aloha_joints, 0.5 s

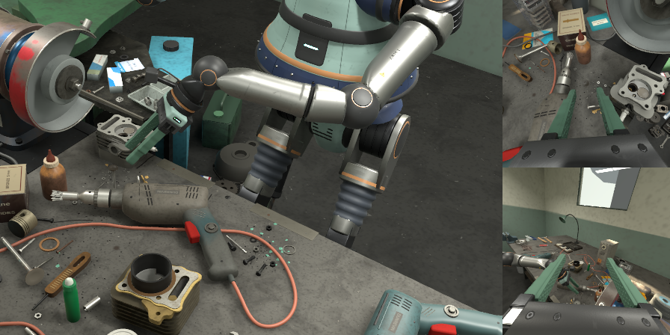R joints 22 54 49 124 -74 83 -7, 362 -330 462, 77 64 -7, 64 -77 7, 80. L joints 65 -3 -69 70 -137 61 21, 562 -157 96, 48 -47 -74, -72 -69 -3, 40. Torso joints 317. Camera 1422 634 957, -68 -41 -61, -55 83 6
[1.131, -0.047, -1.205, 1.220, -2.392, 1.058, 0.362, 0.50, 0.391, 0.940, 0.849, 2.158, -1.288, 1.441, -0.130, 1.00, 0.317]

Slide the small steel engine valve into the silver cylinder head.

[1.125, -0.159, -1.219, 0.975, -2.380, 0.928, 0.276, 0.35, 0.391, 0.941, 0.848, 2.158, -1.288, 1.441, -0.129, 1.00, 0.317]
